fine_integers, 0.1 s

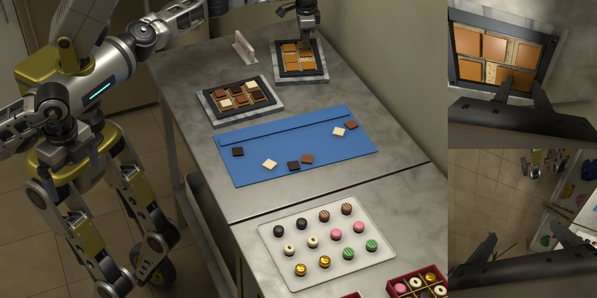R 329 -289 314, 0 0 -100, 0 100 0, 110. L 285 733 48, -1 1 -100, -62 79 2, 41. Base. Camera 1203 -875 1329, -45 57 -69, 81 59 -4
32877,-28921,31449,3,31413,4,11000,28544,73261,4812,10216,-29668,-262,4051,0,0,0

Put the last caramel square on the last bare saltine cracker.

32878,-28922,31473,5,31411,5,11000,28277,73563,5056,10139,-29434,-1361,3680,3,-1,3
